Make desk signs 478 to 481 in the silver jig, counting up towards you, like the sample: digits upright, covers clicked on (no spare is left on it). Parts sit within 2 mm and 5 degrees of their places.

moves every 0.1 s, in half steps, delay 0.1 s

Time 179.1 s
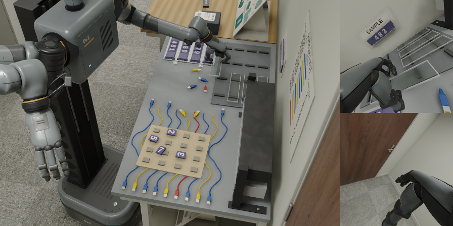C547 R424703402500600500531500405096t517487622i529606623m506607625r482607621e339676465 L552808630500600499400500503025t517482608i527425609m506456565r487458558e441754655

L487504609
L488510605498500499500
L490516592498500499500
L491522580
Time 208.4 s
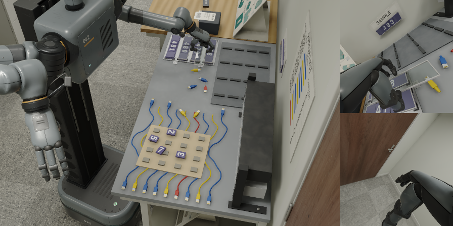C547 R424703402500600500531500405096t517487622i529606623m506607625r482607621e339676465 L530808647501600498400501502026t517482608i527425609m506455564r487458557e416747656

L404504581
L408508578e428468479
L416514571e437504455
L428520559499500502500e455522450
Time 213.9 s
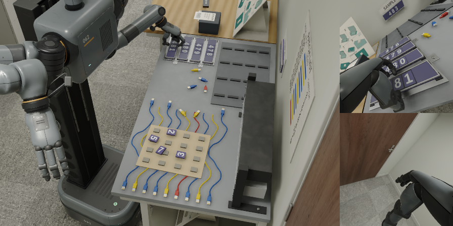C547 R424703402500600500531500405096t517487622i529606623m506607625r482607621e339675465 L501820673503600496400503503026t516482607i527425609m506455564r486457556e427777605

Le581512454
Le586506459
L500508491e588500464
L500508491499502502500e585494469
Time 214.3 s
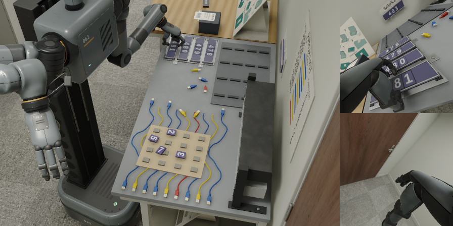C547 R424703402500600500531500405096t517487622i529606623m506607625r482607621e339676465 L500820673503600496400503502026t516482607i527425609m506455564r486457556e441778598

L502508490e587488475
Le590482478
Le590476483
L502508490e587472488
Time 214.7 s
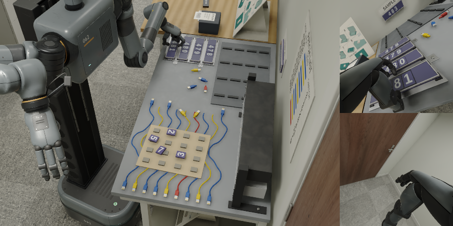C547 R424703402500600500531500405096t517487622i529606623m506607625r482607621e339675465 L500820673503600496400503503026t515482607i527425609m506455564r486457556e465774593

Le587466494
L502506490497502501500e584460500
Le581456507
L503506488t502497499i500504499e561462507
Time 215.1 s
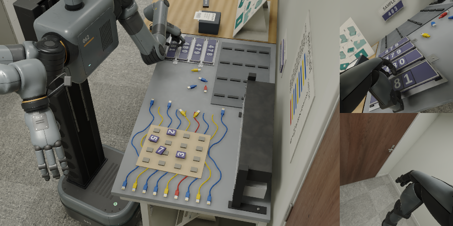C547 R424703402500600500531500405096t517487622i529606623m506607625r482607621e339675465 L500820673503600496400503503026t515482607i527425609m506455564r486457556e479769593

Lt501500500i500499500e529480500
Lt500501500
L504504491t501502500i500498500
L504494495t501503501i500497501
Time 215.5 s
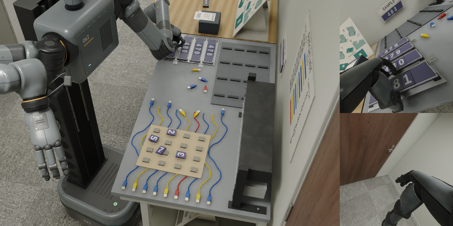C547 R424703402500600500531500405096t517487622i529606623m506607625r482607621e339675465 L500820672502600496400502503027t514483607i527425609m506455564r486457556e487763594

L504482497
L502462496i500499500
R502500501 L497440496t501500500m500501502r500501502e525480498
L493422488t502500500m500500506r500501505e533474496
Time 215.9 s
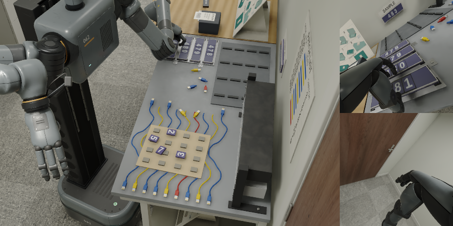C547 R424703402500600500531500405096t517487622i529606623m506607625r482607621e339675465 L501814671502600495400502503030t515486608i527422609m506455564r486457556e490761593

L490408473i500499500m500500506r500501505e531472486
L487406456m500500506r500501505e545456475
R501500498 L483416437t501500500m500501505r500501505e558434465
L482438425m500501504r500501504e554426457
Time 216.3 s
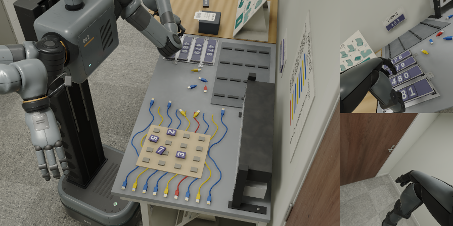C547 R424703402500600500531500405096t517487622i529606623m506607625r482607621e339676465 L498794664503600496400503503030t517486608i527422609m506456571r487459563e500751587

L481458423m500500503r500501503e543428452
L482476430e530436455
L484488440e519448460
R499500502 L487494452e513456468
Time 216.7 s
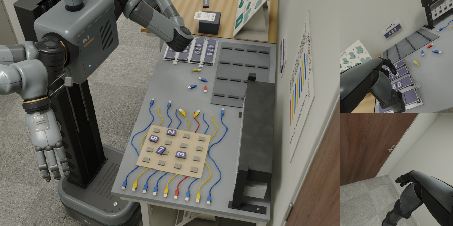C547 R424703402500600500531500405096t517487622i529606623m506607625r482607621e339676465 L494786648503600496400503502030t517486608i527422609m506456575r487460566e507737577

R497500501 L492498465e508468477
L495500478e503480488
hold
hold
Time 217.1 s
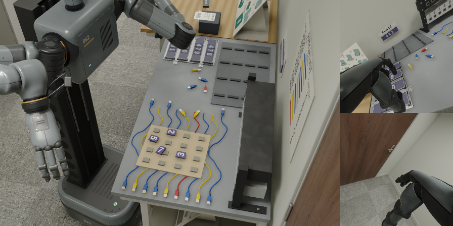C547 R424703402500600500531500405096t517487622i529606623m506607625r482607621e339676465 L492785641502600496400502503030t517486608i527422609m506456575r487460566e508732573

hold
hold
hold
hold
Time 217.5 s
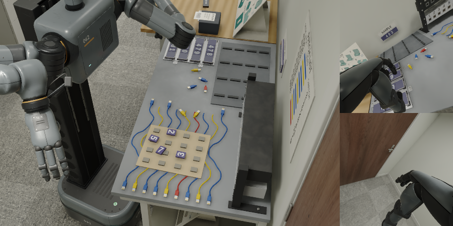C547 R424703402500600500531500405096t517487622i529606623m506607625r482607621e339676465 L492785641502600495400502503030t517486608i527422609m506456575r487460566e508732573

hold
hold
hold
hold
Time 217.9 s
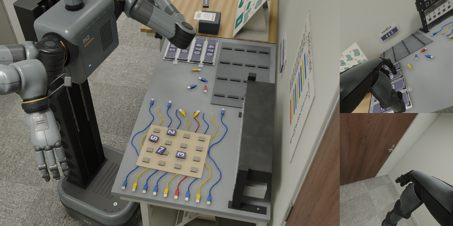C547 R424703402500600500531500405096t517487622i529606623m506607625r482607621e339676465 L492785641502600495400502503030t517486608i527422609m506456575r487460566e508732573

hold
hold
hold
hold
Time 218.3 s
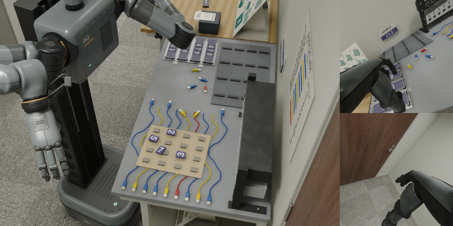C547 R424703402500600500531500405096t517487622i529606623m506607625r482607621e339676465 L492785641502600495400502503030t517486608i527422609m506456575r487460566e508732573

done
